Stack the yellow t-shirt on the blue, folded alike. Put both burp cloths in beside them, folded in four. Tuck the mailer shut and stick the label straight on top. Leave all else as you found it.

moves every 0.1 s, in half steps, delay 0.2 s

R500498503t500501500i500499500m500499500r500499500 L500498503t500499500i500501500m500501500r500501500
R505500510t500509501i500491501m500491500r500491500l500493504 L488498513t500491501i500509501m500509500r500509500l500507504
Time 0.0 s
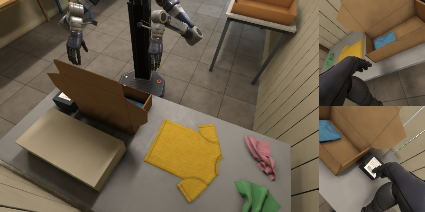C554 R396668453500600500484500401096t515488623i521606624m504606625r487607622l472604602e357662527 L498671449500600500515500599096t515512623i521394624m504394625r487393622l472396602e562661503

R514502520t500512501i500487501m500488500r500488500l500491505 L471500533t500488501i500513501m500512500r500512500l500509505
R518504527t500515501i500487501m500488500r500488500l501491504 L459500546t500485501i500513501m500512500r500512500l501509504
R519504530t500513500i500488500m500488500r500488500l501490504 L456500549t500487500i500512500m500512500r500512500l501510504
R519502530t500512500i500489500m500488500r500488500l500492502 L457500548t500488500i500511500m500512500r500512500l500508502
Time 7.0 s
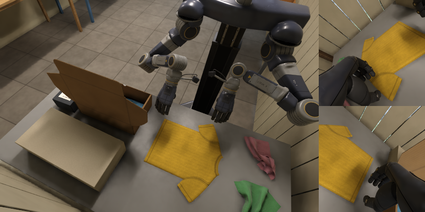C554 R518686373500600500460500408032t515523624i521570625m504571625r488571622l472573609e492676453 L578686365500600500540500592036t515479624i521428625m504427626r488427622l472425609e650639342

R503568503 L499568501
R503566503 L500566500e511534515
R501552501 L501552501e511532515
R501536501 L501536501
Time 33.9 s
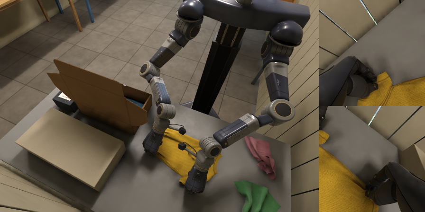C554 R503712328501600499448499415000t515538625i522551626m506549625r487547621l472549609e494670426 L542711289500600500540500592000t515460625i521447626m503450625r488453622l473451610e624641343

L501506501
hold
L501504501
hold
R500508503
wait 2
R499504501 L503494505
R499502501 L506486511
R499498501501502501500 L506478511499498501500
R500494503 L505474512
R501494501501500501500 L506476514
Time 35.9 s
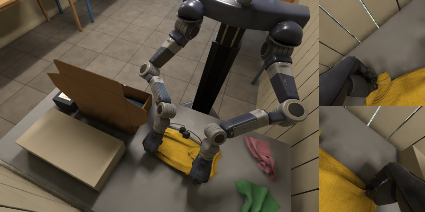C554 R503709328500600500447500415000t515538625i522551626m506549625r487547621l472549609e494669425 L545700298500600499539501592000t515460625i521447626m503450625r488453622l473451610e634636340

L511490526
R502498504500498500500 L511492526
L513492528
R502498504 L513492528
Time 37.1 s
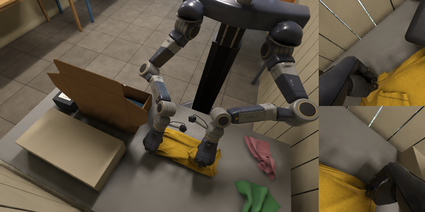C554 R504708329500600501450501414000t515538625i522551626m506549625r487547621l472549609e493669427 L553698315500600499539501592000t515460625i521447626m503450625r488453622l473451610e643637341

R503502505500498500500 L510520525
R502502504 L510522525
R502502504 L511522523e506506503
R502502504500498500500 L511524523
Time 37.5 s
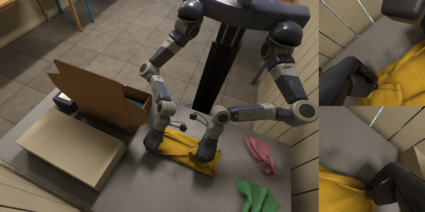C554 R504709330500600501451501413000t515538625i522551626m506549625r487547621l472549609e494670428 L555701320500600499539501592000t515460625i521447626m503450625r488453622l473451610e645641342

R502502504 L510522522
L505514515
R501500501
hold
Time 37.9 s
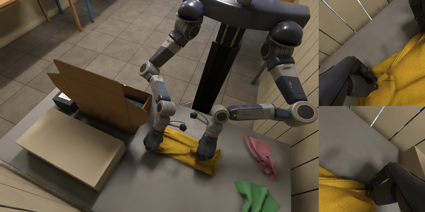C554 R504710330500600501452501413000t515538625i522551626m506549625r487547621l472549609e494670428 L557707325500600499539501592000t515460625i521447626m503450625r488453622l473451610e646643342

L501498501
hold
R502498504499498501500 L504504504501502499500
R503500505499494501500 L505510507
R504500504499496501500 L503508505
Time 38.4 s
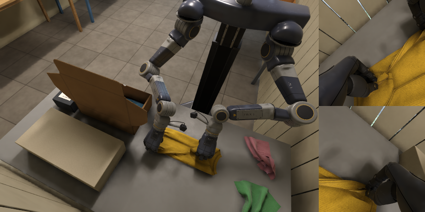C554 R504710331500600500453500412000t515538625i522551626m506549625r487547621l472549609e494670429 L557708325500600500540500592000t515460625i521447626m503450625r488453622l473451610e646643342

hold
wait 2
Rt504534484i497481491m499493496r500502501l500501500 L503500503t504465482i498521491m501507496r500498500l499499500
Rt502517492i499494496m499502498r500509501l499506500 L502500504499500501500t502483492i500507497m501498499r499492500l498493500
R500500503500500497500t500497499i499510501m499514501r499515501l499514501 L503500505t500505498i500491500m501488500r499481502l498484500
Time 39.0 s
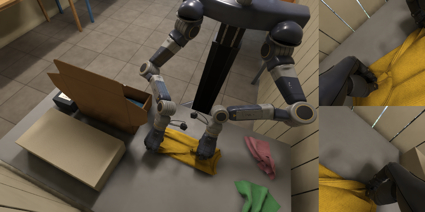C554 R505710331499600500454500411000t515538625i522551626m506549625r487547621l472549609e494671429 L557708325500600500540500592000t515460625i521447626m503450625r488453622l473451610e646643343

Rt499489500i499514500m499513500r500516500l500515500 L503500505t500513500i499487500m501485501r500486501l500483500
R500500503500498500500t500485501i499515499m498515500 L503500505t500516501i499484500m501486501r501492499
R503498503t500490501i500508499m499507500r501506499l501506499 L502498507t500510501i499492499m500493500r501496499l502495499
R503498503t500497500i500502499l500504500 L502498507t500503500i500499499m500498500
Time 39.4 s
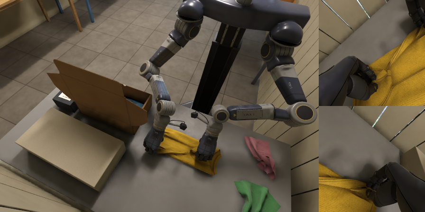C554 R505710331500600500454500411019t515530624i521565626m504564625r487565622l472565610e494671430 L558709326500600500540500592020t515470624i521434626m504435625r488437622l472433610e647644343

Ri500499500m500499500r500501500l500503500 L502498507
R503500503m500499500 L503500505l500499500
R503500505500498500500 L503500505i500501500
R506498511 L506498511
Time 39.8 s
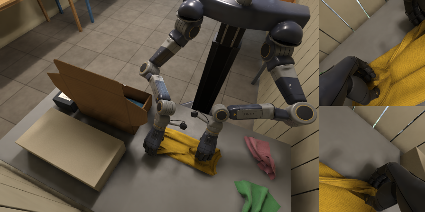C554 R505710331500600500455500411025t515527624i521567625m504566625r487567622l472569609e494671430 L558708327500600500540500592025t515473624i521433625m504433625r488434622l473431609e647644343

R508496515500498500500 L508498518
R510498519 L508498518
R510498522500498500500e496504513 L508500518
R508498521500496500500 L508500518
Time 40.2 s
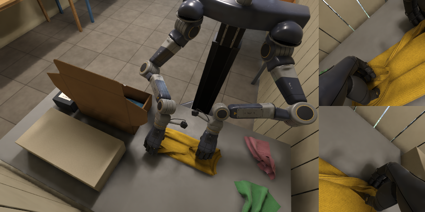C554 R506710333500600500456500410024t515527624i521567625m504566625r487567622l472569609e494672432 L559708330500600500540500592025t515473624i521434625m504433625r488434622l473431609e648645344

R510498519 L508498518e503498500
R510500519500498500500 L508498518e503496500
R510498519500498500500 L510500519e504500501
R510498519500498500500 L510500519
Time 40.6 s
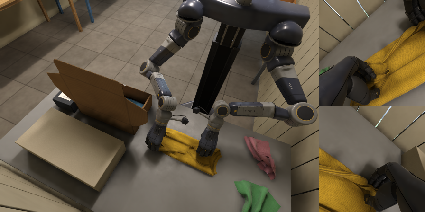C554 R508710338500600500458500409024t515527624i521567625m504566625r487567622l472569609e494674436 L561708333500600500540500592025t515473624i521434625m504433625r488434622l473431609e649645344

R511498521500498500500 L508498518
R510498519500498500500 L508498518
R510496519500498500500 L508496518
R508482518 L511484515
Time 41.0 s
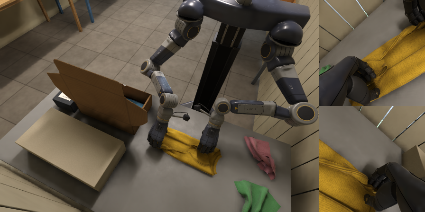C554 R510710342500600500459500409024t515527624i521567625m504566625r487567622l472569609e495675439 L563708337500600500540500592025t515473624i521434625m504433625r488434622l473431609e650646344

R508466515 L512470514
R508460515 L512462511e508480494
R508460518 L513460509e509476492
R507456522 L514458505
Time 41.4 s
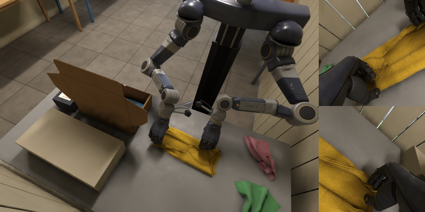C554 R512705345500600500460500409024t515527624i521567625m504566625r487567622l472569609e494675440 L565704340500600500540500592025t515473624i521434625m504433625r488434622l473431609e652644344

R507452525e486486498 L517456496
R509450529e484484497 L518454492
R509450529 L518454495
R509452529 L518454495
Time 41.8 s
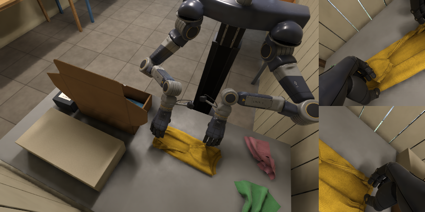C554 R513695350500600500460500409024t515527624i521567625m504566625r487567622l472569609e492673441 L568695340500600500540500592025t515473624i521434625m504433625r488434622l473431609e656639343

R509454526 L517458493
R505472518 L511474497
hold
hold
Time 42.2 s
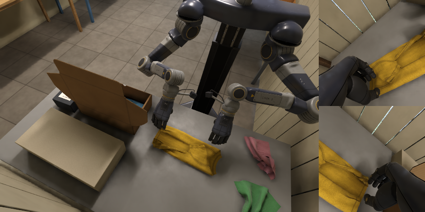C554 R515685356500600500460500409024t515527624i521567625m504566625r487567622l472569609e490671440 L572685339500600500540500592025t515473624i521434625m504433625r488434622l473431609e659635343

hold
hold
R501498501
L500500503
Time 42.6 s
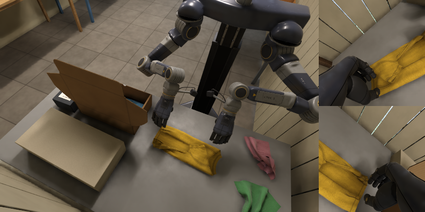C554 R515685356500600500460500409024t515527624i521567625m504566625r487567622l472569609e490671440 L572685339500600500540500592025t515473624i521434625m504433625r488434622l473431609e659635343

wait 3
R499514477511500497500t500499500i500501500m500502500r500501500l500501500
R496526451522500490500
R495530442526500489500m500501500r500501500
R494530444525500490500e499464432
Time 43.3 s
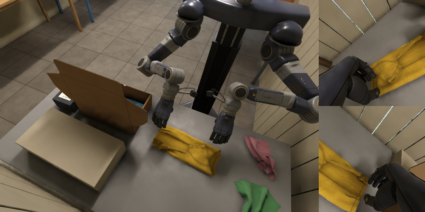C554 R515687353503600506460507409026t515527624i521567625m504567625r487567622l472569609e490668433 L572685339500600500540500592025t515473624i521434625m504433625r488434622l473431609e659635343

R496530445525498490500e505462435 Le500494497
R494528446523500489500e513464434
R496530445523500489500 L500498503
R494532449522500490500
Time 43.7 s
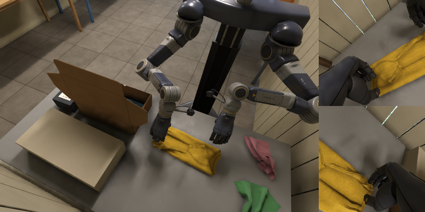C554 R514695339512595529462531413027t515526624i521567625m504568625r487568622l472570609e491660418 L572685339500600500540500592025t515473624i521434625m504433625r488434622l473431609e659634343

R498532472512500495500
R501534496
R500536508
R500534508
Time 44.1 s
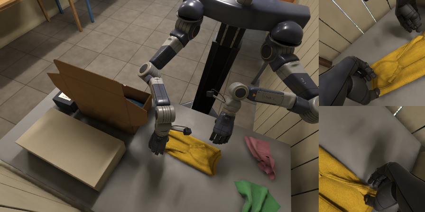C554 R514701332516591539464542417027t515526624i521567625m504568625r487568622l472570609e495657410 L572685338500600500540500592025t515473624i521434625m504433625r488434622l473431609e659634343

R500526506
R500518503
R500512503
R500510503
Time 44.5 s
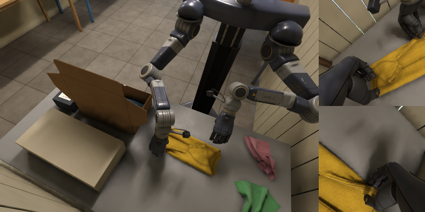C554 R514708333516591539464542417027t515526624i521567625m504568625r487568622l472570609e496660411 L572685339500600500540500592025t515473624i521434625m504433625r488434622l473431609e659634343

hold
hold
hold
R503500503t500504500i500496500m500495500r500495500l500495500
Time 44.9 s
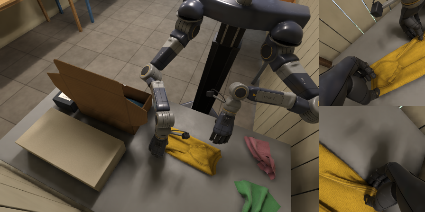C554 R513710333516591539464542417027t515526624i521567625m504568625r487568622l472570609e496661412 L572685339500600500540500592025t515473624i521434625m504433625r488434622l473431609e659634343

R502500504501502499500
R502498504t500504500i500495500m500495500r500495500l500494500
R502498504t500503500i500495500m500495500r500495500l501494500
Rt500503500i500495500m500495500r500495500l501494500
R502500504t500503500i500495500m500495500r500494500l500494500
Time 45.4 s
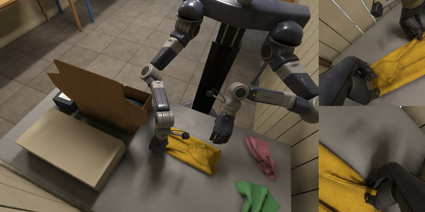C554 R514710333517590539463543417017t515530624i521563625m504562625r487562622l472564609e497661412 L572685339500600500540500592025t515473624i521434625m504433625r488434622l473431609e659634343

R502500504t500504500i500495500m500495500r500494500l500494500
R502500504t500504500i500495500m500495500r500494500l500494500
Rt500504500i500495500m500495500r500494500l500494500
R500498503t500504500i500494500m500495500r500494500l500494500
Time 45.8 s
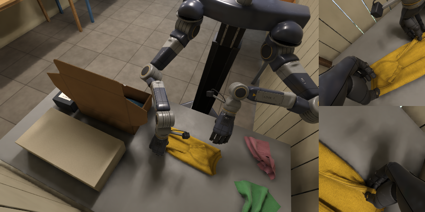C554 R514710334517590539463543417007t515534624i521556626m504556625r487555622l472556610e497661412 L572685339500600500540500592025t515473624i521434625m504433625r488434622l473431609e659634343

Rt500504500i500494499m500495500r500495500
Rt500505500i500493498m500495500
Rt500506500
Rt500509497i499495498m500497498
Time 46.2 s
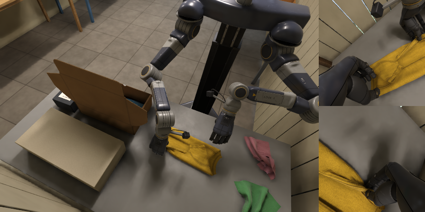C554 R514710334517590539463543417000t515536625i522551626m504550626r487548622l472549610e497661412 L572685339500600500540500592025t515473624i521434625m504433625r488434622l473431609e659634343

Rt502524491i498487495m501493496
Rt504535482i497480491m501489494
Rt505538480i497478489m502488494
hold
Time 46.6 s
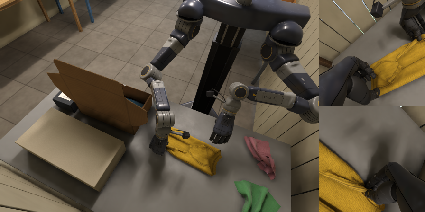C554 R514710334517590539463543417000t515538625i522549625m506549626r487547622l472549610e497661412 L572685339500600500540500592025t515473624i521434625m504433625r488434622l473431609e659634343

hold
hold
Rt505537480
hold
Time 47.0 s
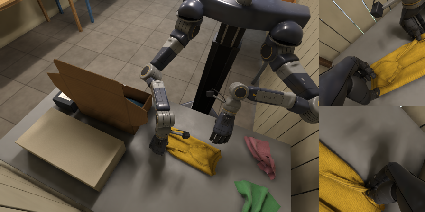C554 R514710334517590539463543417000t515539625i521550626m502547625r487547622l472549610e497661412 L572685339500600500540500592025t515473624i521434625m504433625r488434622l473431609e659634343

R497494497497500500500
R494488492493500502500
R494484489492500503500
R494484489495500503500
R494488486492500503500
R492494485492500503500
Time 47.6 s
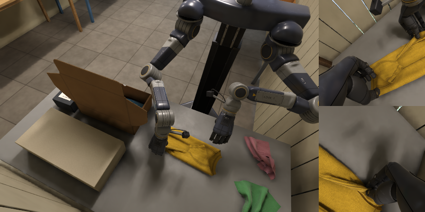C554 R513708332516592535463539416000t515539625i521550626m502547625r487547622l472549610e496660412 L572685339500600500540500592025t515473624i521434625m504433625r488434622l473431609e659634343

R492496485492500503500
R492496485492500503500e496492496
R492496485490500505500
R491496484490500505500
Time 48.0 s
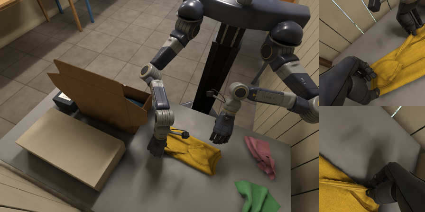C554 R511707327513595529462532413000t515539625i521550626m502547625r487547622l472549610e495660412 L572685339500600500540500592025t515473624i521434625m504433625r488434622l473431609e659634343

R492496485492500503500
R492494485492500503500
R492494485492500503500i497478489
R492496485492500503500
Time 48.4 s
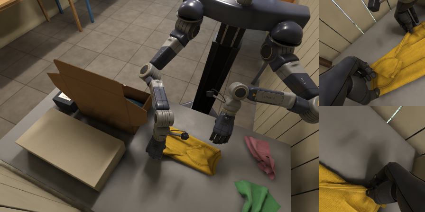C554 R509706323510597523461525411000t515539625i521550626m502547625r487547622l472549610e495659411 L572685339500600500540500592025t515473624i521434625m504433625r488434622l473431609e659634343

hold
hold
hold
hold
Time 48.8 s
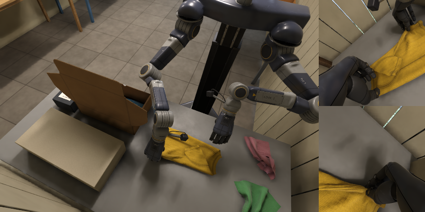C554 R508706321509598519461521410000t515540624i522550626m502547625r487547622l472549610e495659411 L572685339500600500540500592025t515473624i521434625m504433625r488434622l473431609e659634343

hold
R503492508492502503500
R506486514485502508500
R508482518484500509500
R508484518482500508500
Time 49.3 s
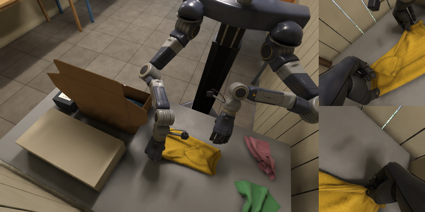C554 R508704322506599514460515410000t515540624i522550626m502547625r487547622l472549610e495661414 L572685339500600500540500592025t515473624i521434625m504433625r488434622l473431609e659634343

R508490518483500507500
R508496518485500508500
R508498518485500508500
R510498519483500507500e500520533
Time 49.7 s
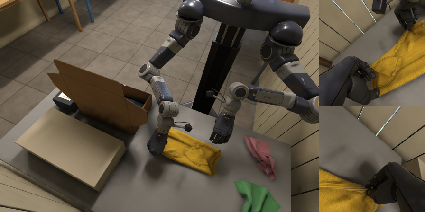C554 R509702325500600501459501409000t515540624i522550626m502547625r487547622l472549610e494666422 L572685339500600500540500592025t515473624i521434625m504433625r488434622l473431609e659634343

R510498519483500507500e502520534
R508500518483500507500e506522532
R508504518483500507500
R509506516484500509500
